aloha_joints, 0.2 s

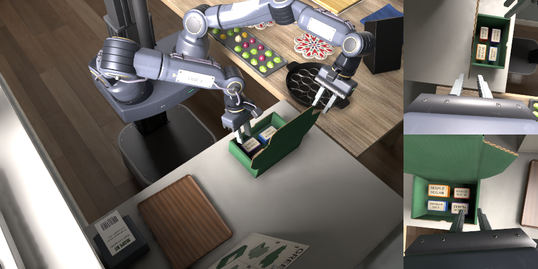R joints -10 48 31 87 -57 57 54, 537 20 129, 30 6 -95, 16 -99 -1, 30. L joints 23 58 60 39 -49 97 -77, 635 259 200, 2 -32 -95, -100 -5 -1, 30. Torso joints 431. Base. Camera 957 -467 1034, -46 34 -82, 61 79 -1
[0.399, 1.012, 1.043, 0.683, -0.860, 1.694, -1.350, 0.28, -0.173, 0.830, 0.546, 1.518, -0.996, 1.003, 0.942, 0.28, 0.431, 0.000, 0.000, 0.000]

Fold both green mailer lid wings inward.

[0.400, 1.012, 1.043, 0.684, -0.860, 1.693, -1.350, 0.28, -0.050, 0.806, 0.650, 1.513, -0.964, 1.012, 0.696, 0.28, 0.431, 0.000, 0.000, 0.000]
